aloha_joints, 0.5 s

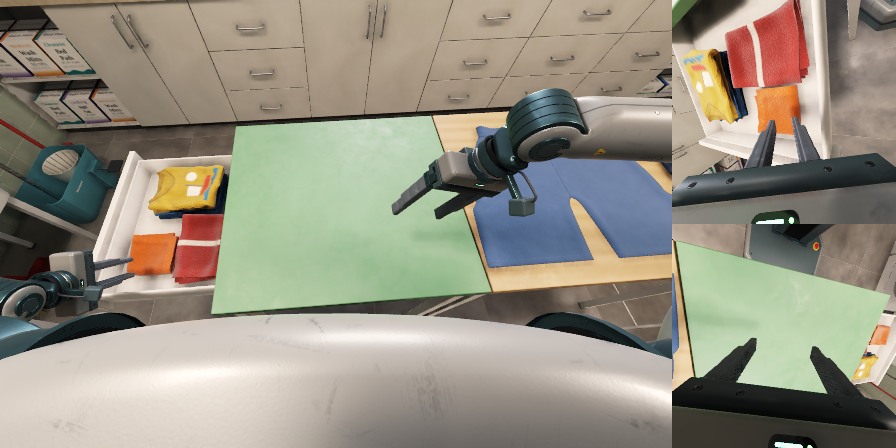R joints 84 61 -94 144 -101 67 80, 394 -179 981, 6 34 -94, -8 94 33, 100. L joints -52 45 33 126 -134 56 -77, 321 553 803, 49 4 -87, -87 -6 -49, 30. Torso joints 762. Base. Head 0 63. Camera 115 1 1467, 45 0 -89, 0 -100 0
[-0.914, 0.794, 0.567, 2.207, -2.340, 0.972, -1.341, 0.23, 1.461, 1.058, -1.645, 2.510, -1.768, 1.167, 1.395, 0.78, 0.762, 0.000, 0.000, 0.000, -0.001, 1.101]

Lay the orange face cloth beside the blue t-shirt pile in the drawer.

[-0.897, 0.788, 0.617, 2.241, -2.300, 1.064, -1.355, 0.23, 1.462, 1.058, -1.645, 2.511, -1.768, 1.167, 1.395, 0.78, 0.762, 0.000, 0.000, 0.000, -0.001, 1.101]
